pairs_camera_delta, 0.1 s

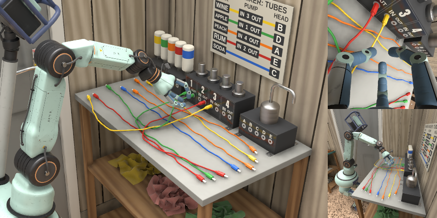R 77 -36 1883, 70 54 46, 51 7 -86, 26, tips 0 -21 147, 18 11 147, -18 11 146. Base. Camera 975, 1 -88 -48

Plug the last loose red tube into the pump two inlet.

position x=+4 y=+25 z=-44 rotation rx=-0.6 ry=+7.8 rz=+4.4 grip=+1 thumb thumb_x=+0 thumb_y=+0 thumb_z=+0 index index_x=+0 index_y=+0 index_z=+0 middle middle_x=+0 middle_y=+0 middle_z=+0 | base forward=+0 left=+0 turn_left=+0.0
